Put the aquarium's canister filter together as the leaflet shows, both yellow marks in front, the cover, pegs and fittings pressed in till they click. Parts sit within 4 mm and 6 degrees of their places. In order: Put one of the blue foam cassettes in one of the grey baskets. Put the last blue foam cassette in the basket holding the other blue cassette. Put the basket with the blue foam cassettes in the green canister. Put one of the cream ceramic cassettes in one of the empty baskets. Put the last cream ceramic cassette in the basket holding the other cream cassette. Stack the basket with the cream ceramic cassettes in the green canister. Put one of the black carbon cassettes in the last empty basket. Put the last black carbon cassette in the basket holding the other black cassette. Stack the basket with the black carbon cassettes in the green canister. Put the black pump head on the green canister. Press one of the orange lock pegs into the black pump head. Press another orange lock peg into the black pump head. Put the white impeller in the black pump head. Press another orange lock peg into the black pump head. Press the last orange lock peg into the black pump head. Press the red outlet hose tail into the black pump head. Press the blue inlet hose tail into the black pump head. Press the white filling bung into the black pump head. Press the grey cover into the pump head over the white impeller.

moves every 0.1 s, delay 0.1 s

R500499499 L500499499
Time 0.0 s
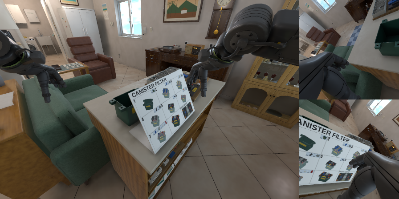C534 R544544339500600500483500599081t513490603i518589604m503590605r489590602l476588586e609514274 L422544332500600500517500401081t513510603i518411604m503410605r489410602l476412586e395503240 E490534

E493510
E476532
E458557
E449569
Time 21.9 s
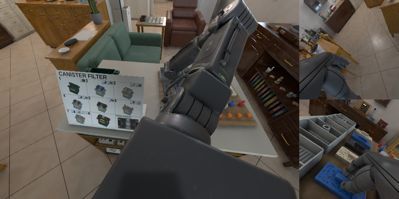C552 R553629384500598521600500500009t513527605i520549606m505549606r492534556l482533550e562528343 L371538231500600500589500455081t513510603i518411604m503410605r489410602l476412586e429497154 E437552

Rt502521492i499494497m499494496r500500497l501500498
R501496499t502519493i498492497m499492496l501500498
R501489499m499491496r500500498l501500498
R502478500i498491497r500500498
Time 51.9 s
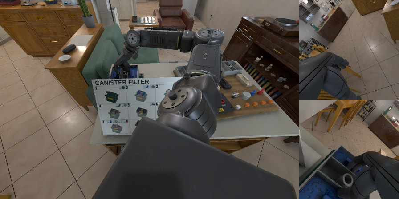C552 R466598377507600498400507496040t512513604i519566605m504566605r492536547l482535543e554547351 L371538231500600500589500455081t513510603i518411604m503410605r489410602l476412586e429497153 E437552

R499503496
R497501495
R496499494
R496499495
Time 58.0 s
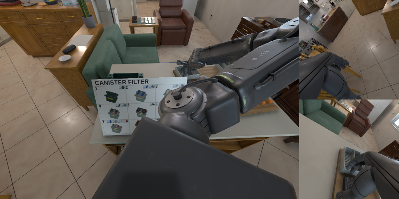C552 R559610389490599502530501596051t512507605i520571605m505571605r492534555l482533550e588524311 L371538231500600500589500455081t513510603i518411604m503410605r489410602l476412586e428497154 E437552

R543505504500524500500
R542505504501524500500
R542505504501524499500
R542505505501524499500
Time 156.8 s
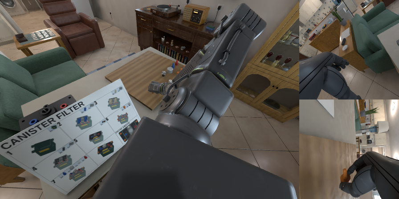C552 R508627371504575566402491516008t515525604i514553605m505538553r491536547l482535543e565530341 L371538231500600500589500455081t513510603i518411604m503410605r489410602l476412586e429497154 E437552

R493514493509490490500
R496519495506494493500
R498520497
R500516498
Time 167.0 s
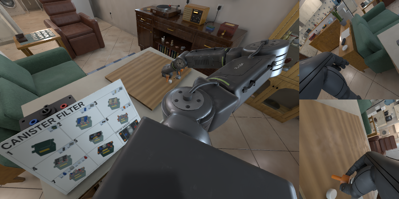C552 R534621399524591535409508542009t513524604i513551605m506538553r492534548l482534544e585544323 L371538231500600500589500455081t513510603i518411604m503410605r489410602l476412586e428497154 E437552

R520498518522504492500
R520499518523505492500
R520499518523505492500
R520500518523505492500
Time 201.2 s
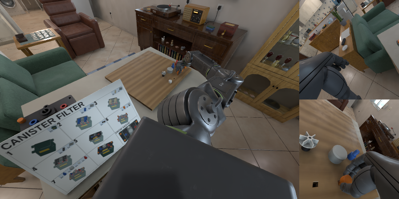C552 R557628424500600500476500597014t513525604i519550604m505552605r492533552l483533547e576573329 L371538231500600500589500455081t513510603i518411604m503410605r489410602l476412586e428497153 E437552

R476461480500484500500t502519493i499491497r500500498l500500498
R464465471500481500500t502522491i499489496m500488495r500500498
R455471463500478500500t502525490i498488496m499487494r500500498l500501498
R450475460500478501500t502525489i497487495m499486493r500501498
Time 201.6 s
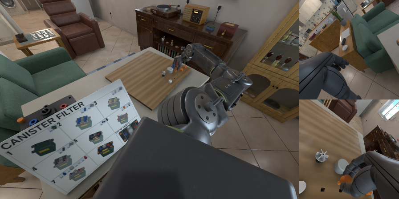C552 R547616417501600501457500590014t513525604i520550605m506553605r492533550l482533545e580571325 L371538231500600500589500455081t513510603i518411604m503410605r489410602l476412586e428497153 E437552

R448478458499477501500e507500490
R447479458499477501500l500501499e504501494
R447480458499477501500e502500497
R447480458499478501500r499501499l500501499e500498501
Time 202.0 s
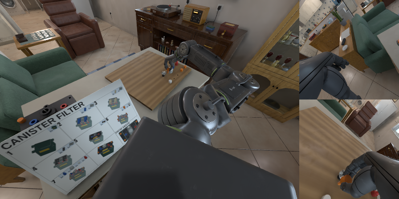C552 R529609403500600501435500576013t513526604i519550605m505553605r492534548l482535543e583571322 L371538231500600500589500455081t513510603i518411604m503410605r489410602l476412586e428497154 E437552

R448480458499478500500e498497504
R448480458499477500500e496496508
R447480458499477501500e493495512
R447481458499477501500e491494515
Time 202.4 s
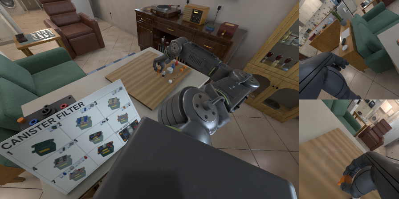C552 R511602389501600501417500556013t513526604i519550605m505553605r491535548l482535543e582569324 L371538231500600500589500455081t513510603i518411604m503410605r489410602l476412586e428497154 E437552

R447481458499477501500m499485493r500501499e488493518
R447482458499477501500e486491521
R447483458499478501500e482489524
R447484457499478501500e478486527
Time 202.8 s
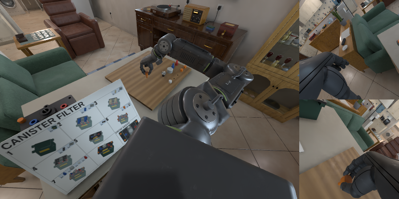C552 R493597376500600501406500533013t513526603i519550605m503552605r491536547l482535543e577566331 L371538231500600500589500455081t513510603i518411604m503410605r489410602l476412586e429497154 E437552

R447485457500478500500e475483529
R447486457500477501500e471482530
R446487457499477501500e465479532
R446488457499477501500e461476532
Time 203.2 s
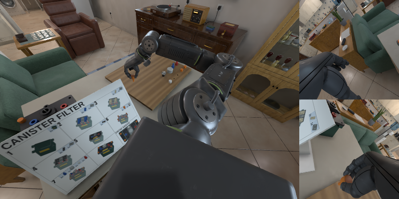C552 R475592362500600501400500507013t513526603i519550605m503552605r491536547l482535543e568561341 L371538231500600500589500455081t513510603i518411604m503410605r489410602l476412586e429497153 E437552

R446489456499478501500
R446490456499478501500
R446491456499478501500
R446493456500478500500t501524490
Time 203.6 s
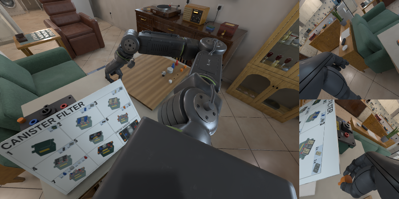C552 R457588348500600500402500481013t513526603i519550605m503552605r491536547l482535543e553550351 L371538231500600500589500455081t513510603i518411604m503410605r489410602l476412586e429497153 E437552

R446494456500478501500
R445495457500478501500e434469514
R445496456499478501500e430470508
R445497456499478501500e429475503
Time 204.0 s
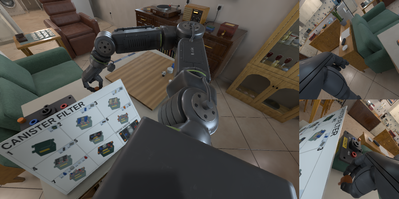C552 R438587333501600501410501456013t512526604i519550605m503552605r491536547l482535543e531540357 L371539231500600500589500455081t513510603i518411604m503410605r489410602l476412586e429497153 E437552

R446497456499478501500e427481497
R446497457500478501500e427487492
R446498457500478501500e425492486
R445498456500478501500e426498481
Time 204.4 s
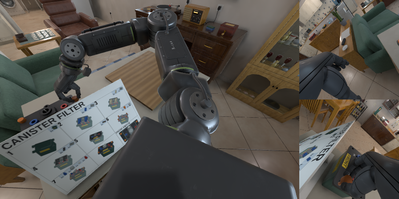C552 R420586319501600500424501435013t512526604i519550605m503552605r491536547l482535543e507534355 L371538231500600500589500455081t513510603i518411604m503410605r489410602l476412586e429497153 E437552

R445498456500478501500e428503476
R445498456499478501500e429507470
R446500456499478501500e429510463
R446503457500478501500e432513456
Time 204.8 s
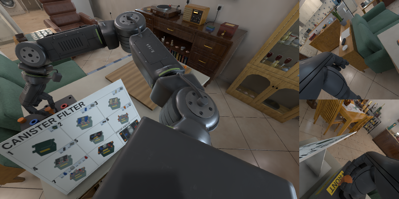C552 R401586305501600500444501417013t512526604i519550605m503552605r491536547l482535543e483536346 L372539230500600500589500455081t513510603i518411604m503410605r489410602l476412586e430497153 E437552

R449507459500479502500e435516451
R454511462500481502500
R464516470500484501500
R475518479500488501500t500524490m501485492
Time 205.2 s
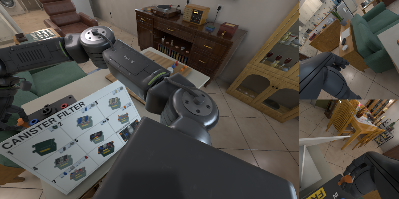C552 R385589293501600500465501406013t512526604i519550605m503552605r491536547l482535543e463541330 L372539230500600500589500455081t513510603i518411604m503410605r489410602l476412586e430497153 E437552

R487513488500492501500
R495507495
hold
R501500500500500501500
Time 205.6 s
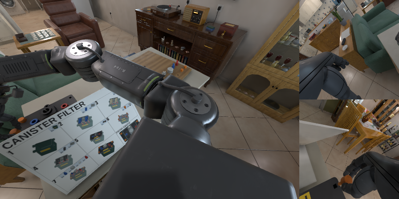C552 R381593290500600500472500404013t510526603i519550605m505553605r491536547l482535543e458545324 L372538230500600500589500455081t513510603i518411604m503410605r489410602l476412586e430497153 E437552

hold
hold
R502502501t504524490i499489495
R503505501
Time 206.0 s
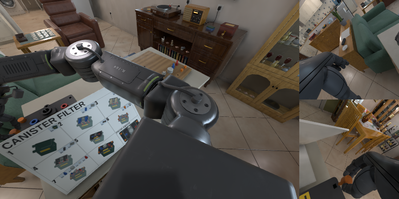C552 R381593290500600500471500404013t510525603i519549604m505553605r491536547l482535543e458545324 L372538230500600500589500455081t513510603i518411604m503410605r489410602l476412586e430497153 E437552

R503507501
R503507501
R502506501
R502504500
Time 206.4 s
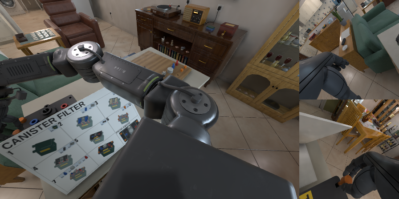C552 R382596290500600500471500404013t510525603i520549604m505553605r491536547l482535543e459546324 L372538230500600500589500455081t513510603i518411604m503410605r489410602l476412586e430497153 E437552

R502502500
R502501500t505525490i498490497
R502502500
R502503500
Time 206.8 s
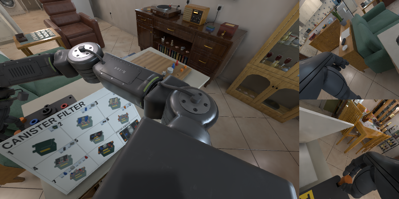C552 R382597290500600500471500404013t511525604i520549605m505553605r491536547l482535543e459547325 L372538230500600500589500455081t513510603i518411604m503410605r489410602l476412586e430497153 E437552

R502504500
R502505500
hold
hold
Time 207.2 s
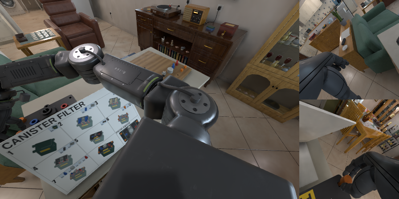C552 R382598290500600500471500404013t512525604i520549605m505552605r491536547l482535543e459548324 L372538230500600500589500455081t513510603i518411604m503410605r489410602l476412586e430497153 E437552

hold
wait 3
R502500501t504525490i497489495
hold
R503500501
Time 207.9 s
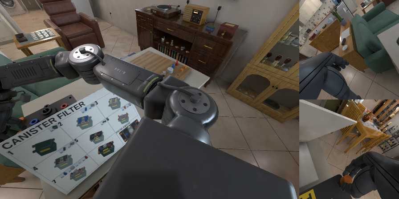C552 R382599290500600500471500404013t512525604i520549605m505552605r491536547l482535543e459548325 L372538230500600500589500455081t513510603i518411604m503410605r489410602l476412586e430497153 E437552

hold
R502499501t503518494i499492497m500488494r500501500
Rt503517494i499493497
hold
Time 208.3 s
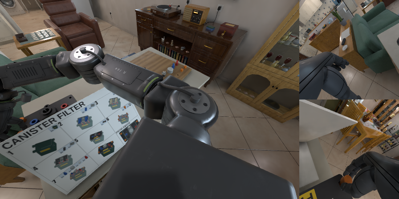C552 R382599290500600500471500404014t512525604i519550605m505552605r492536547l482535543e459548325 L372539230500600500589500455081t513510603i518411604m503410605r489410602l476412586e430497153 E437552

R502501500m499489495
R502505500
R501508500
R501511500t501519494i499491497m500488495
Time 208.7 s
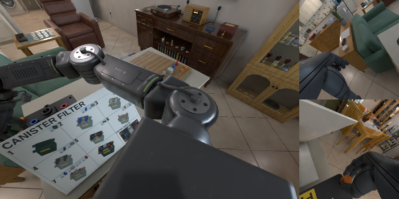C552 R382599290500600500471500404014t513525604i519550605m504552604r492536547l482535543e459549325 L372538230500600500589500455081t513510603i518411604m503410605r489410602l476412586e430497153 E437552

R501513500t501521492i499490496m500487493
R501514500t502524491i498489496m500486493
R501514500t502525490i498489496m500485493
R502516501
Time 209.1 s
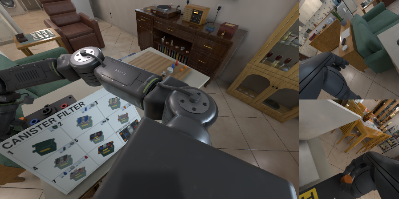C552 R381602290500600500471500404013t513525604i519549604m504552604r492536547l482535543e458551324 L371538231500600500589500455081t513510603i518411604m503410605r489410602l476412586e429497154 E437552

R501515501
R501512501
R502506501t503526489m501487494
R502500501e499496499 Le499500502
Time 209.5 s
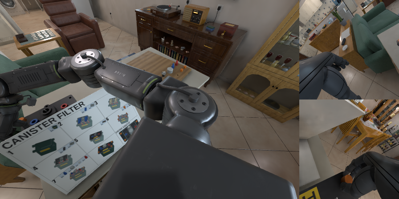C552 R381604290499600500471500404013t513525603i520549604m504552604r492536547l482535543e457552324 L371538231500600500589500455081t513510603i518411604m503410605r489410602l476412586e429497154 E437552

R502497501
R502497500
hold
Rt501522492i498490496m500488495
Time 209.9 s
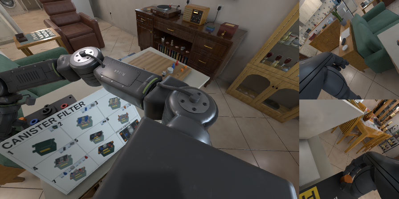C552 R382603290500600500471500404013t514526603i520550605m505553605r492536547l482535543e459550324 L372539231500600500589500455081t513510603i518411604m503410605r489410602l476412586e430497153 E437552

Rt501517494i498492497m500490496
Rt501518493m500489495
Rt501521492i498490496m499488495
Rt502524490i498488495m499486493
Rt501519493i498491496m500489495
R502498500t501507498i499497499m501496499
R502496500t500499500i500501500m501501500
R502490500t500499500i500501500m500501500
R503482501500501500500t500498500i500502500m500502500
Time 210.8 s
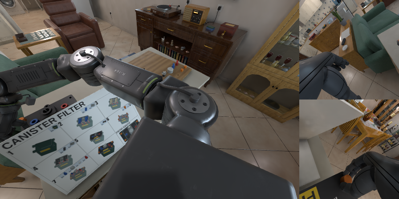C552 R382603290500600500471500404017t514524604i520552605m505554606r492536547l482535543e459549324 L372538230500600500589500455081t513510603i518411604m503410605r489410602l476412586e430497153 E437552

R510472506500504500500t500498500i500502500m500502500
R518468513500507500500t500495500i500507500m500505500r500499501l500499501
R532472524500511500500t500489500i500512500m500510499r500500503l500500502
R545480533500513500500t499490501i500512501m500510500r500499504l500499503e548480547
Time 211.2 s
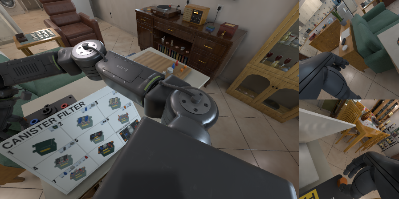C552 R385594293500600501466500406024t513521604i520556605m505558605r492536547l482535543e465543332 L372539230500600500589500455081t513510603i518411604m503410605r489410602l476412586e430497153 E437552

R554488539500514500500i500508500r500497504l501498504e558483549
R558493541499514500500r500498505l501498504e561486544
R558496541499514499500l500500502
R558497542499514499500l500500501
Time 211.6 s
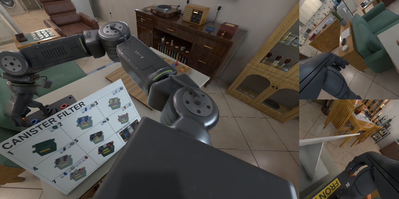C552 R402590305499600501451500413042t513512605i520566605m505566605r492534553l482533548e485538348 L372538230500600500589500454081t513510603i518411604m503410605r489410602l476412586e430497153 E437552

R558498541500514499500r500500502l500500501
R558498542500514499500
R557499542500514499500l500500501e569504516
R557501542500514499500l500500501e567505510
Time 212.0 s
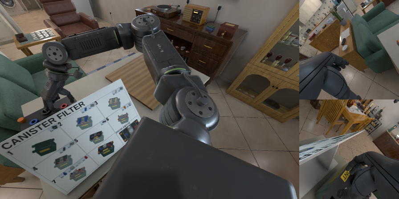C552 R421589319499600501437500422042t513512605i520567605m505567605r492534555l482533549e509539356 L372538230500600500589500454081t513510603i518411604m503410605r489410602l476412586e429497153 E437552

R557502541499514499500
R557503541500514499500
R557504541500515499500
R557506541500515499500
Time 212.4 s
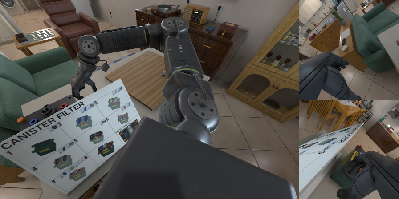C552 R440589334499600500425499434042t513512605i520567605m505567605r492534556l482533550e533543357 L371538230500600500589500454081t513510603i518411604m503410605r489410602l476412586e429497153 E437552

R557508541500514499500
R557509541500514499500
R557511541500514499500
R556512541500514499500
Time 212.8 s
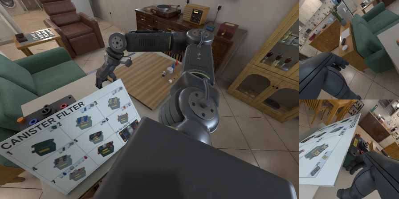C552 R459592348499600500415499447042t513512605i520567605m505567605r492534556l482533550e553550351 L371538231500600500589500454081t513510603i518411604m503410605r489410602l476412586e429497153 E437552

R556513540500514499500
R556514540500515499500e539518474
R556515541500515499500e533518475
R556517540501514499500e528517476
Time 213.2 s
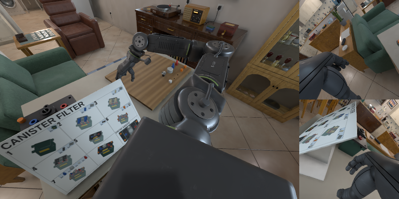C552 R477596362499600500407499463042t513512605i520567605m505567605r492534556l482533550e568557342 L371538231500600500589500454081t513510603i518411604m503410605r489410602l476412586e429497153 E437552

R556518540501514499500e525513477
R555519540501514499500e521511479
R555519540500515499500e517508482
R555519540500515499500e513508485
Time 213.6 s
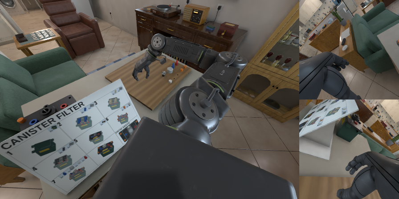C552 R496603375499600500402499478042t513512605i520567605m505567605r492534556l482533550e575561335 L371538231500600500589500454081t513510603i518411604m503410605r489410602l476412586e429497153 E437552

R556520540500515499500
R555520539501514499500
R553519538501514499500
R550518535501513499500
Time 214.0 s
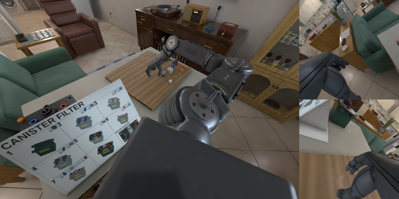C552 R514609389499600499400499495042t513512605i520567605m505567605r492534556l482533550e578563331 L371538231500600500589500455081t513510603i518411604m503410605r489410602l476412586e429497153 E437552

R542514529501511499500
R533511522501508499500
R520506513501505499500
hold
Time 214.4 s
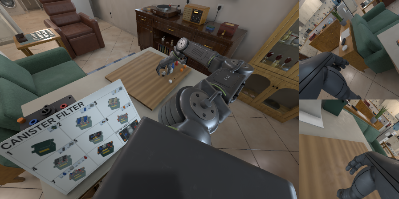C552 R527614399499600500400499507042t513512605i520567605m505567605r492534556l482533550e577564331 L371538231500600500589500455081t513510603i518411604m503410605r489410602l476412586e428497153 E437552

R504500501
hold
R501499499
hold
hold
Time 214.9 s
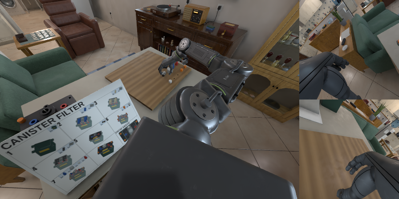C552 R529615400500600500400500509042t513512605i520567605m505567605r492534556l482533550e578563332 L371538231500600500589500455081t513510603i518411604m503410605r489410602l476412586e429497153 E437552

hold
R499499498
hold
hold
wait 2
